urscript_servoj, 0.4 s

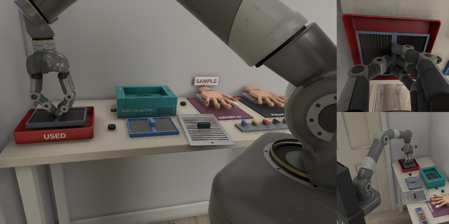R joints -16 48 -8 65 -20 83 109, 725 126 74, -4 -5 -100, -55 -83 7, 7, tips 0 -15 175, 30 5 176, 0 16 179, -30 5 176. Torso joints 634. Base. Camera 31 415 347, 60 -71 -37, -75 -66 6
servoj([-0.2845, 0.8453, -0.1454, 1.1351, -0.3487, 1.4472, 1.8939])
rq_move(243)
set_thumb([0.000, -0.015, 0.175])
set_index([0.030, 0.005, 0.176])
set_middle([0.000, 0.016, 0.179])
set_ring([-0.030, 0.005, 0.176])
set_torso([0.634])
set_base([0.000, 0.000, 0.0000])

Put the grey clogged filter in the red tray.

servoj([-0.2846, 0.8711, -0.1434, 1.1592, -0.3246, 1.3847, 1.9147])
rq_move(255)
set_thumb([0.000, -0.008, 0.173])
set_middle([0.000, 0.005, 0.175])
set_base([0.000, 0.000, -0.0001])
